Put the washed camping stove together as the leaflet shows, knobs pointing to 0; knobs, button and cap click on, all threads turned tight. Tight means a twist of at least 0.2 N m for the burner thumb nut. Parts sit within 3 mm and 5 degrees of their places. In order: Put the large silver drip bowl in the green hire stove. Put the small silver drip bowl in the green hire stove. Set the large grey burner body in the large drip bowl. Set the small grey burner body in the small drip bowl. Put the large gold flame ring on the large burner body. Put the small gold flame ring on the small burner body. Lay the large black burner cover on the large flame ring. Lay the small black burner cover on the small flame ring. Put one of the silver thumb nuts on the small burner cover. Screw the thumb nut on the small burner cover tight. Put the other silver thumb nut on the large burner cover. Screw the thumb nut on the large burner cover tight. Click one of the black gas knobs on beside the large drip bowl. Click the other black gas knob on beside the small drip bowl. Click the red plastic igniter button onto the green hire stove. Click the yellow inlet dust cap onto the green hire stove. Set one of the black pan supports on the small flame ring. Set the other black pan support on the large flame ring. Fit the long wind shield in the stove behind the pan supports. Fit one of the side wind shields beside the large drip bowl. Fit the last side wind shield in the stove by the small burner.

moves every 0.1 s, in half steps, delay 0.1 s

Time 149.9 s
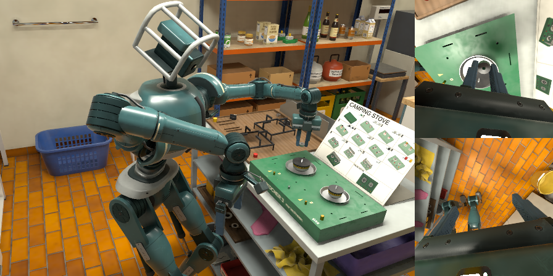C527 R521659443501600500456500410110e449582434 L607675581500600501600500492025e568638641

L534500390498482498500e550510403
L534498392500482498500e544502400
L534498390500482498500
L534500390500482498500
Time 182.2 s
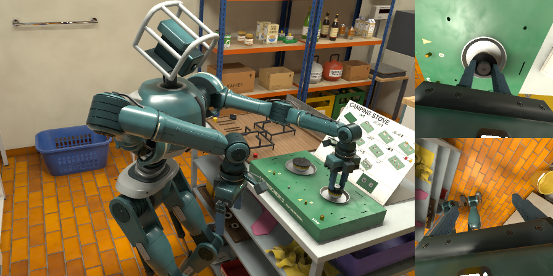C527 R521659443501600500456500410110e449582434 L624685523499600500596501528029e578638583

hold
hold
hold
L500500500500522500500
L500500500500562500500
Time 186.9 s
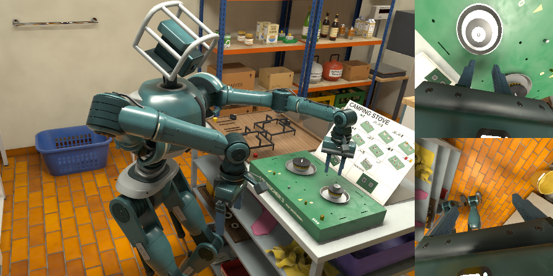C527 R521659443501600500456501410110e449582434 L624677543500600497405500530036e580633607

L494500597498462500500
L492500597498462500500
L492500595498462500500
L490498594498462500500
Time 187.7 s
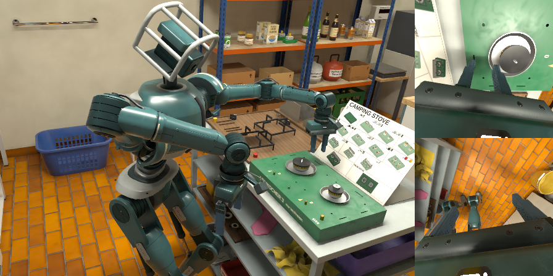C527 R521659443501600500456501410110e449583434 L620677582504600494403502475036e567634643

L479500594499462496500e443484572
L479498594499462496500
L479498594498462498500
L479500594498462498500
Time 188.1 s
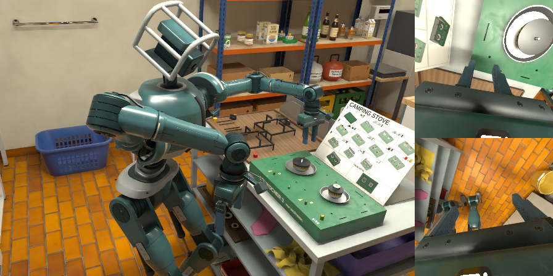C527 R521659443501600500456501410110e449582434 L616677602509599495414505449036e555631658

L481498593499462496500
L481498593499462496500
L479498594499462496500
L479498594499462496500
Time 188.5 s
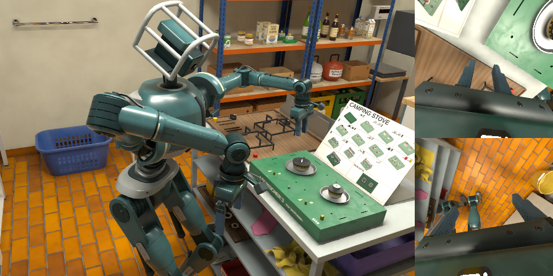C527 R521659443501600500456501410110e449582434 L612677622512599496431506427036e541627667

L479500594499462496500
L479500594497462496500
L480498596497462496500
L480498596499462496500e447494518
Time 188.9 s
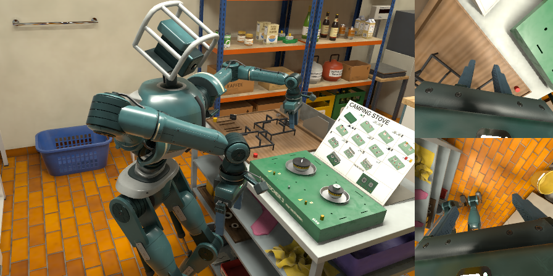C527 R521659443501600500456501410110e449582434 L607676641516599498454506411036e528623673

L479500594500462498500e450494514
L479498594499460496500e453490511
L478498596499460496500e455488509
L480498596499462496500e463494507
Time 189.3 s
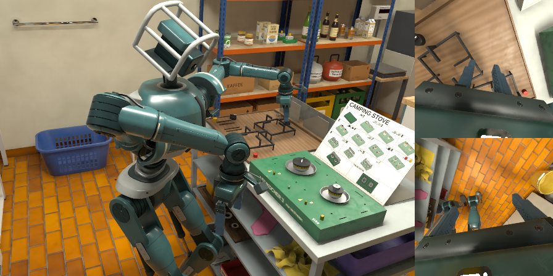C527 R521659443501600500456501410110e449582434 L603676661518598503481506402036e518621675

L479500594497462496500e464494505
L479498594497462496500
L478498596499462496500
L480496596499462496500
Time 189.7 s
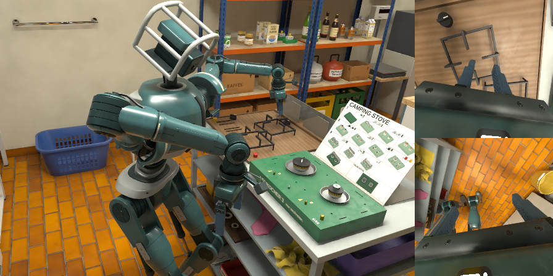C527 R521659443501600500456501410110e449582434 L599676681520598506509504400036e512620676

L477500594499462496500
L477500594499462496500
L478498596499462496500
L480498596499462496500
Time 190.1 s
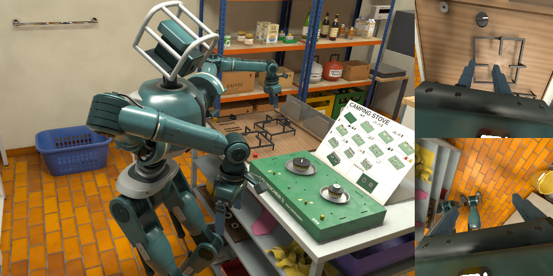C527 R521659443501600500456501410110e449582434 L594676701520597510536502407036e510620676

L479498592499462496500
L480500587499464496500
L482498575502470498500
L487498558502476498500
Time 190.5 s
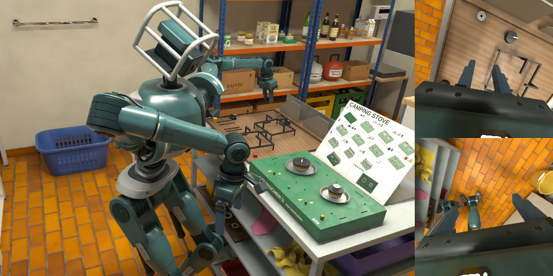C527 R521659443501600500456501410110e449582434 L590675720520597514559500419036e513620676

L492498534502486500500
L497500517500494500500
hold
hold
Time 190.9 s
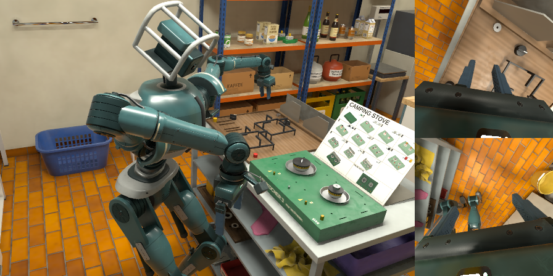C527 R521659443501600500456501410110e449582434 L588675726519597516566500425036e515621676

hold
B498501498
B491506492
B480512483
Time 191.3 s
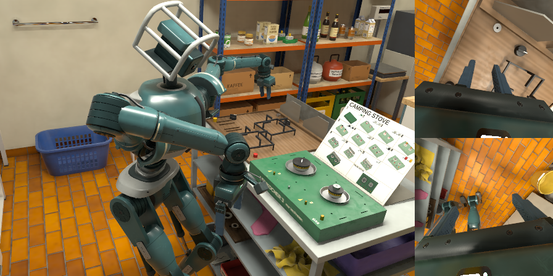C527 R520659443501600500455501410110e447582436 L589675726519597516566500425036e515621677

B468519473
B459525465
B452531459
B447534455
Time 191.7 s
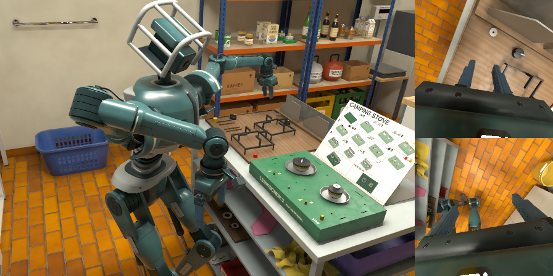C527 R503659452501600500448501414110e427582454 L594675729520597515559500419036e517621687

B444536452
B443537451
B445536453
B449533456
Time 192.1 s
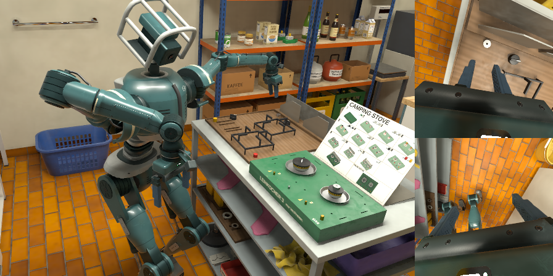C527 R475659473501600500437501422110e399582485 L603675734522597512547500412036e522621704

B456528462
B463523468
B472517476
B483511484
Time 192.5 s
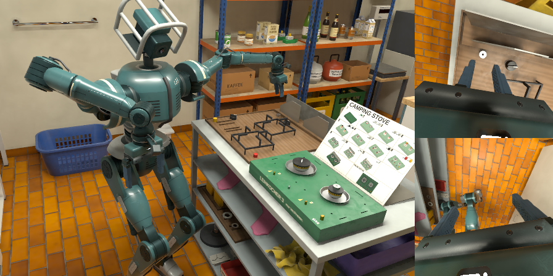C527 R455659491501600500429501430110e383582508 L611675737523597509538500407036e526621714

B493504494
hold
hold
hold
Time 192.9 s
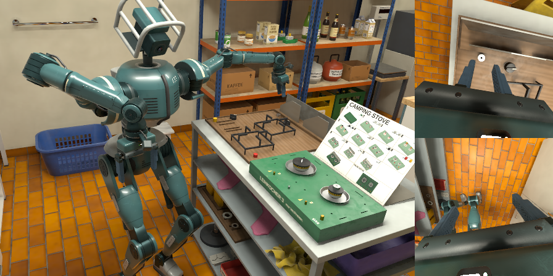C527 R452659494501600500428501431110e382582510 L613675737523597509536500407036e527621715

hold
hold
hold
L500528502
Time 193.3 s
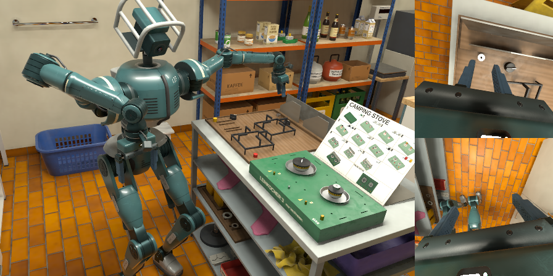C527 R452659494501600500428501431110e382582510 L613675737523597509536500407036e527621715

L498558502
L500584502
L500592502
L500582500
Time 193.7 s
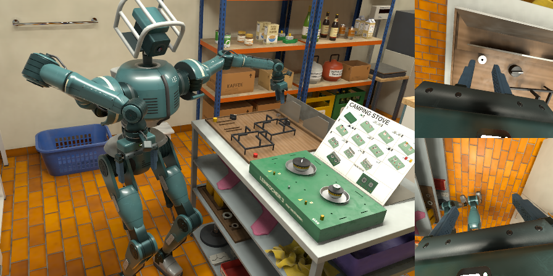C527 R452659494501600500428501431110e382582511 L613691737523597509536500407036e528624714

L498560500
L498530500
L498510500
L500500500
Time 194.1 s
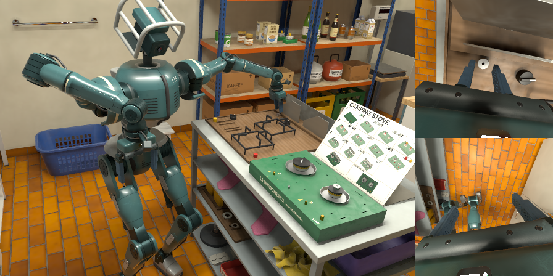C527 R452659494501600500428501431110e382582511 L612699737523597509536500407036e530626714

hold
L500502500500500500496
L498518498
L498536498500498500500
L500540500
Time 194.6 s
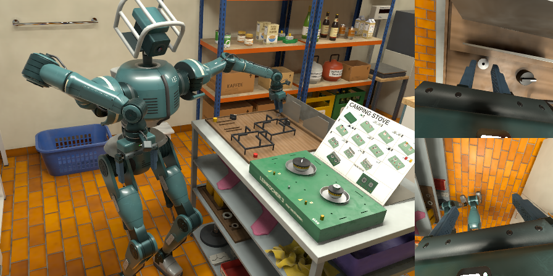C527 R452659494501600500428501431110e382582511 L612701737523597509536500407032e530626713

L504534501
L502520502
hold
L500500500
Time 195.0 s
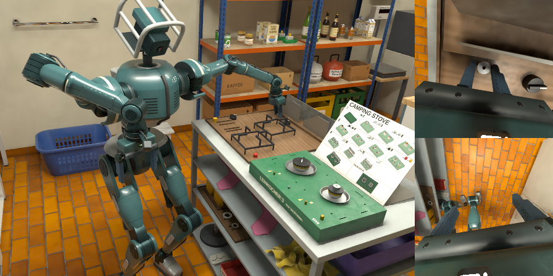C527 R452659494501600500428500431110e382582511 L613707737523597509537500407032e532628712

hold
L500500500500500502468
hold
hold
hold
